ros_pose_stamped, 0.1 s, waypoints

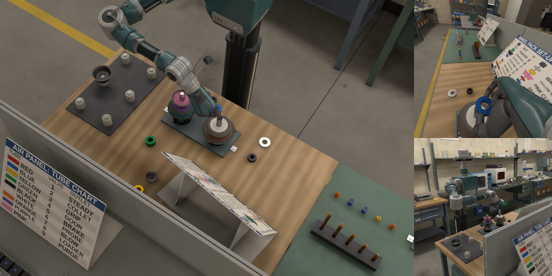R 373 153 1050, -40 25 -88, 53 85 0, 22, tips 16 21 107, 17 71 108, 7 45 63, -10 43 56, -22 42 51. Base. Camera 1266 632 2506, -45 -26 -85, -55 83 4
pose: {position: {x: 0.3734, y: 0.1531, z: 1.0498}, orientation: {x: -0.268, y: -0.932, z: -0.069, w: 0.236}}
gripper: {position: 0.0218}
thumb: {thumb_x: 0.0164, thumb_y: 0.0209, thumb_z: 0.1069}
index: {index_x: 0.0168, index_y: 0.0707, index_z: 0.1077}
middle: {middle_x: 0.0067, middle_y: 0.0448, middle_z: 0.0627}
ring: {ring_x: -0.0100, ring_y: 0.0428, ring_z: 0.0560}
little: {little_x: -0.0218, little_y: 0.0420, little_z: 0.0507}
base: {forward: 0.0000, left: 0.0000, turn_left: 0.000}

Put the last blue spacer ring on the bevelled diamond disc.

pose: {position: {x: 0.3638, y: 0.1591, z: 1.0433}, orientation: {x: -0.254, y: -0.935, z: -0.067, w: 0.237}}
gripper: {position: 0.0077}
thumb: {thumb_x: 0.0165, thumb_y: 0.0264, thumb_z: 0.1053}
index: {index_x: 0.0178, index_y: 0.0637, index_z: 0.1052}
middle: {middle_x: 0.0064, middle_y: 0.0443, middle_z: 0.0634}
ring: {ring_x: -0.0102, ring_y: 0.0423, ring_z: 0.0564}
little: {little_x: -0.0212, little_y: 0.0411, little_z: 0.0514}
base: {forward: 0.0005, left: -0.0002, turn_left: 0.000}
